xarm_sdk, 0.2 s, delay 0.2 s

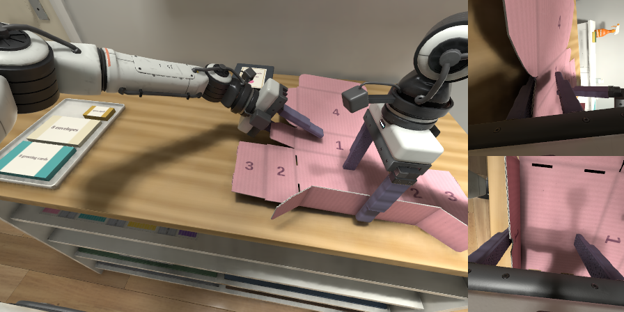R 420 -185 29, -5 -1 -100, 100 1 -5, 113. L 548 -103 32, 1 -88 -47, -2 -47 88, 36. Base. Head 10 48. Camera 147 14 381, 66 12 -74, 17 -98 0
right.set_servo_cartesian([420.2, -184.9, 28.9, -177.3, 0.3, 90.3])
right.set_gripper_position(753)
left.set_servo_cartesian([547.9, -102.6, 32.0, 117.9, -1.3, -0.1])
left.set_gripper_position(241)
base.move(0.0, 0.0, 0.0)
head.move(10.0, 47.9)

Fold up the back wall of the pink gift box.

right.set_servo_cartesian([421.5, -185.8, 12.3, -176.9, -0.1, 90.6])
right.set_gripper_position(762)
left.set_servo_cartesian([541.2, -105.6, 32.9, 119.1, -15.5, -7.8])
left.set_gripper_position(236)
base.move(0.0, 0.1, 0.0)
head.move(9.8, 47.7)
